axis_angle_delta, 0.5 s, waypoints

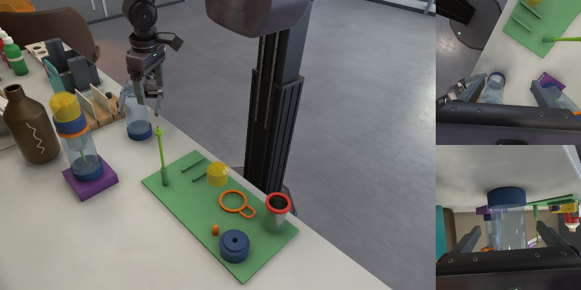R 389 -119 876, 58 74 -34, -79 61 0, 110. L 385 5 1013, 0 0 -100, 82 57 0, 91. Base. Camera 668 717 1454, -44 -62 -65, -82 58 1

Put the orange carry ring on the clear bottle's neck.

right position: 1.7 2.2 -1.1; rotation: 0.44 0.88 -0.16 0.1; gripper: 7.0
left position: -2.7 13.8 -0.6; rotation: 0.02 0.10 0.99 4.2
base: 0.0 0.0 0.0
